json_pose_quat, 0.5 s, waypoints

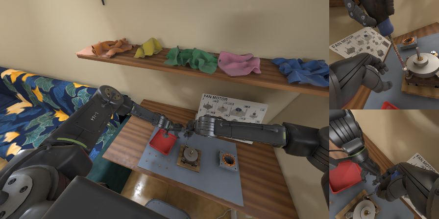R 479 12 245, -9 10 -99, 96 26 -6, 19, tips 12 23 104, 20 52 105, 5 57 105, -8 36 46, -18 35 43. L 518 45 126, -7 -32 -94, -59 78 -22, 26, tips 12 -20 104, 20 -59 106, 5 -58 105, -8 -34 55, -18 -33 50. Base. Camera 132 28 753, 66 23 -71, 33 -94 0
{"right": {"position": [0.479, 0.012, 0.245], "rotation": [0.064, -0.610, -0.790, -0.011], "gripper": 0.019, "thumb": [0.012, 0.023, 0.104], "index": [0.020, 0.052, 0.105], "middle": [0.005, 0.057, 0.105], "ring": [-0.008, 0.036, 0.046], "little": [-0.018, 0.035, 0.043]}, "left": {"position": [0.518, 0.045, 0.126], "rotation": [0.083, 0.302, -0.938, 0.146], "gripper": 0.026, "thumb": [0.012, -0.020, 0.104], "index": [0.020, -0.059, 0.106], "middle": [0.005, -0.058, 0.105], "ring": [-0.008, -0.034, 0.055], "little": [-0.018, -0.033, 0.050]}, "base": [0.000, 0.000, 0.000]}

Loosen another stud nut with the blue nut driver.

{"right": {"position": [0.475, 0.011, 0.241], "rotation": [0.064, -0.366, -0.928, 0.014], "gripper": 0.004, "thumb": [0.012, 0.032, 0.102], "middle": [0.005, 0.050, 0.103], "ring": [-0.009, 0.035, 0.047]}, "left": {"index": [0.020, -0.059, 0.105], "middle": [0.005, -0.059, 0.105], "ring": [-0.008, -0.034, 0.056], "little": [-0.018, -0.033, 0.049]}}
